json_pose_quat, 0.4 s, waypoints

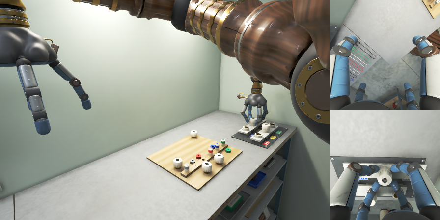R 541 -656 68, 0 0 -100, -69 -72 0, 54, tips 0 -37 179, 38 -2 178, 2 37 178, -36 2 178. L 578 453 391, 0 0 -100, 0 -100 0, 195, tips 0 110 179, 110 0 179, 0 -110 179, -110 0 179. Base. Camera 95 468 501, 74 -61 -30, -65 -76 -5
{"right": {"position": [0.541, -0.656, 0.068], "rotation": [0.000, -0.928, 0.372, 0.003], "gripper": 0.054, "thumb": [0.000, -0.037, 0.179], "index": [0.038, -0.002, 0.178], "middle": [0.002, 0.037, 0.178], "ring": [-0.036, 0.002, 0.178]}, "left": {"position": [0.578, 0.453, 0.391], "rotation": [0.001, -1.000, 0.000, 0.001], "gripper": 0.195, "thumb": [0.000, 0.110, 0.179], "index": [0.110, 0.000, 0.179], "middle": [0.000, -0.110, 0.179], "ring": [-0.110, 0.000, 0.179]}, "base": [0.000, 0.000, 0.000]}

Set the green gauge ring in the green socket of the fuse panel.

{"right": {"position": [0.542, -0.656, 0.072], "rotation": [0.001, -0.928, 0.372, 0.002], "index": [0.038, 0.000, 0.179], "middle": [0.000, 0.037, 0.178], "ring": [-0.038, 0.000, 0.179]}, "left": {"rotation": [0.000, -1.000, 0.000, 0.001]}, "base": [0.001, 0.000, 0.000]}
